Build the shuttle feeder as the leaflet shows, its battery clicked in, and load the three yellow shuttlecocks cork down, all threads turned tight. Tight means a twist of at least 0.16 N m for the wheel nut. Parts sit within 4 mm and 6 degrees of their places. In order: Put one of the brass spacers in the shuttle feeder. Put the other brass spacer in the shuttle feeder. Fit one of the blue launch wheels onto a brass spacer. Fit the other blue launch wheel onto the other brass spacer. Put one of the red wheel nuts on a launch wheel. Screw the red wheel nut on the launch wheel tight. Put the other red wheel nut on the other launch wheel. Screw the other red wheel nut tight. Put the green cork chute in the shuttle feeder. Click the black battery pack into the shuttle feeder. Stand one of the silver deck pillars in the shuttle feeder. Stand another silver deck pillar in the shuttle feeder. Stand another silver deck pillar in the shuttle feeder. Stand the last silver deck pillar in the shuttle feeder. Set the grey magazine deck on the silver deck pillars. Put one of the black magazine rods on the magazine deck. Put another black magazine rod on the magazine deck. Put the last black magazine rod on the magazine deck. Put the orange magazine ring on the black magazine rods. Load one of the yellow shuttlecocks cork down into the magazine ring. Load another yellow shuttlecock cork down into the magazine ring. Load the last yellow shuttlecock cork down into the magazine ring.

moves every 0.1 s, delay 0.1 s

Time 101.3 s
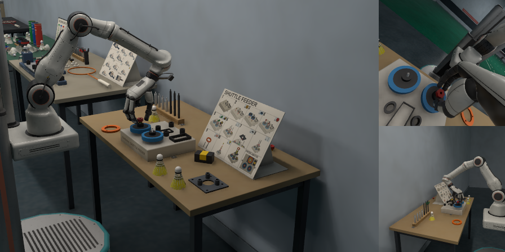C520 R444685782500600501424501435039t522537676i534597678m509597678r486557590l469556579e380572775

R500499500499455500500t500501500r500500504l501499506
R500499500499455499500t500507499i499498500m500497500r500499501l501499503
R499498500499456499500t500501500i499500500m499500500r500499502l501499503
R499498500499461499500t500506499i499497499m500497499r500500499l500500499
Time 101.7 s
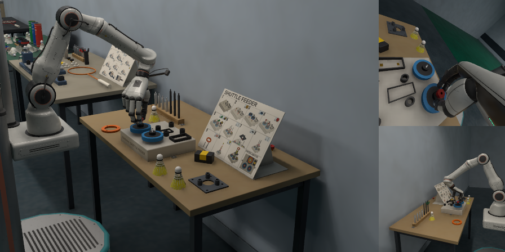C520 R444685782499600501481501402034t522540676i533596678m509595678r486557593l470555584e367566775

R499499500499468499500t500499500i500499500m500499500r500500501l500500501
R499499500499478499500t500502501i501494501m500496501
R499499500500487500500t499506501i501491501m500492501
R500500500500494500500t500506500i500492500
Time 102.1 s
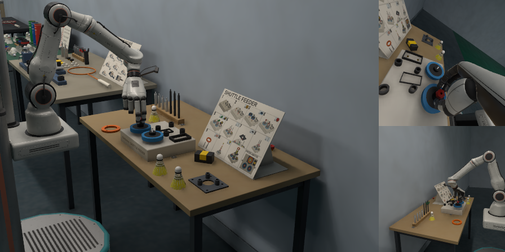C520 R444685782499600500516500401030t522541676i534592678m509593678r486557594l470555584e360563772

Rt500506499i499498499m500496499r500500499l501500499
Rt501511497i499497498m500495497r500500496l501501497
Rt502517494i499493497m500492496l501501496
R500500500t502517495r500500496l501501496
